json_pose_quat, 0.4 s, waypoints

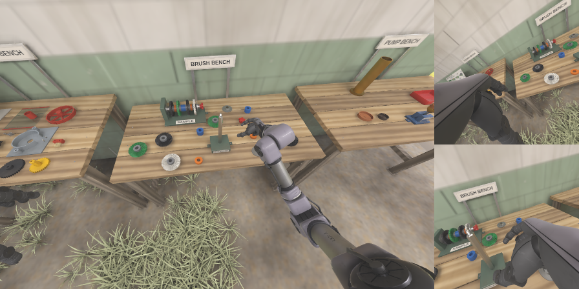R 573 -350 253, 52 49 -70, 62 -78 -9, 36, tips 15 11 125, 24 81 126, 5 44 75, -11 40 66, -27 37 60. L 431 291 461, 0 0 -100, -100 0 0, 96, tips 15 12 123, 26 -105 124, 5 -106 125, -16 -106 122, -40 -102 103. Base. Head -27 55. Camera 224 -33 781, 51 -26 -82, -46 -89 0
{"right": {"position": [0.573, -0.350, 0.253], "rotation": [0.165, -0.875, -0.290, -0.351], "gripper": 0.036, "thumb": [0.015, 0.011, 0.125], "index": [0.024, 0.081, 0.126], "middle": [0.005, 0.044, 0.075], "ring": [-0.011, 0.040, 0.066], "little": [-0.027, 0.037, 0.060]}, "left": {"position": [0.431, 0.291, 0.461], "rotation": [0.001, 0.707, -0.707, 0.001], "gripper": 0.096, "thumb": [0.015, 0.012, 0.123], "index": [0.026, -0.105, 0.124], "middle": [0.005, -0.106, 0.125], "ring": [-0.016, -0.106, 0.122], "little": [-0.040, -0.102, 0.103]}, "base": [0.000, 0.000, 0.000], "head": [-0.479, 0.959]}

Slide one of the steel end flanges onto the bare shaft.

{"right": {"position": [0.525, -0.462, 0.140], "rotation": [0.145, -0.890, -0.244, -0.357], "thumb": [0.015, 0.012, 0.125], "index": [0.023, 0.081, 0.126], "ring": [-0.011, 0.040, 0.065], "little": [-0.027, 0.038, 0.060]}, "left": {"rotation": [0.000, 0.707, -0.707, 0.000]}}
